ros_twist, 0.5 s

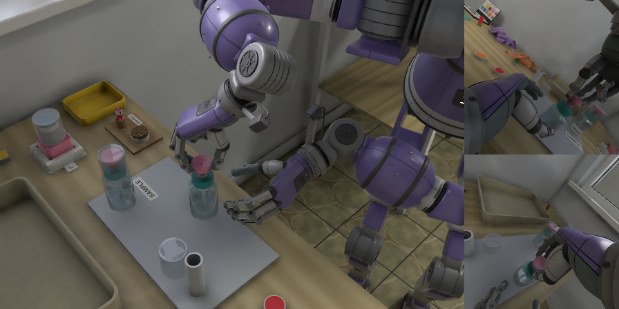R 436 -390 143, 0 0 -100, 34 -94 0, 27, tips 14 25 124, 25 66 125, 5 69 125, -10 43 55. L 413 -335 80, 32 -90 -31, -94 -34 0, 69, tips 15 -5 124, 21 -88 126, 4 -89 125, -13 -89 121. Base. Camera 959 -62 769, -63 -32 -70, -45 89 0

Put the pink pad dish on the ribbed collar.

right_twist: {linear: {x: 0.000, y: 0.000, z: -0.002}, angular: {x: 0.00, y: 0.00, z: 0.02}}
right_gripper: {position: 0.012}
right_thumb: {thumb_x: -0.005, thumb_y: -0.033, thumb_z: 0.020}
right_index: {index_x: 0.002, index_y: 0.017, index_z: 0.007}
right_middle: {middle_x: 0.001, middle_y: 0.017, middle_z: 0.009}
right_ring: {ring_x: 0.000, ring_y: 0.000, ring_z: 0.000}
left_twist: {linear: {x: 0.000, y: 0.000, z: 0.000}, angular: {x: 0.00, y: 0.00, z: 0.00}}
left_gripper: {position: 0.069}
left_thumb: {thumb_x: 0.000, thumb_y: 0.000, thumb_z: 0.000}
left_index: {index_x: 0.000, index_y: 0.000, index_z: 0.000}
left_middle: {middle_x: 0.000, middle_y: 0.000, middle_z: 0.000}
left_ring: {ring_x: 0.000, ring_y: 0.000, ring_z: 0.000}
cmd_vel: {linear: {x: 0.000, y: 0.000}, angular: {z: 0.000}}
